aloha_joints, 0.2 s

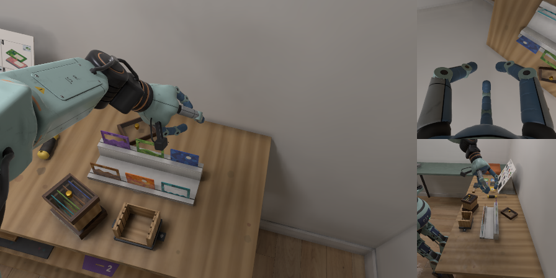R joints -7 10 106 -59 43 -36, 556 -74 1144, 49 -51 -70, 25 86 -45, 40, tips 0 -28 146, 24 14 147, -24 14 147. Torso joints 285. Base. Camera 97 -197 1701, 59 9 -80, 28 -95 10
[-0.126, 0.176, 1.843, -1.023, 0.748, -0.630, 0.28, 0.000, -0.028, 0.146, 0.024, 0.014, 0.147, -0.024, 0.014, 0.147, 0.285, 0.000, 0.000, 0.000]

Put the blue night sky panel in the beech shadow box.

[-0.108, 0.209, 1.788, -0.884, 0.741, -0.619, 0.28, 0.000, -0.028, 0.146, 0.024, 0.014, 0.147, -0.024, 0.014, 0.147, 0.285, 0.000, 0.000, 0.000]
